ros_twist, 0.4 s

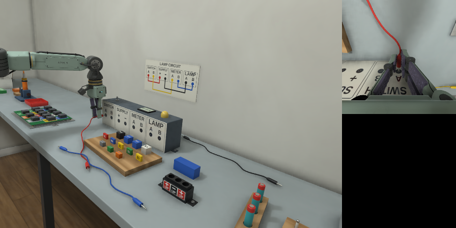R 843 88 66, 8 -2 -100, 19 98 0, 10. Base. Camera 110 -703 392, 85 45 -27, 48 -87 9

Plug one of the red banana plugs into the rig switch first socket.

twist: {linear: {x: 0.026, y: -0.005, z: 0.000}, angular: {x: 0.00, y: 0.00, z: 0.00}}
gripper: {position: 0.000}
cmd_vel: {linear: {x: 0.000, y: 0.000}, angular: {z: 0.000}}
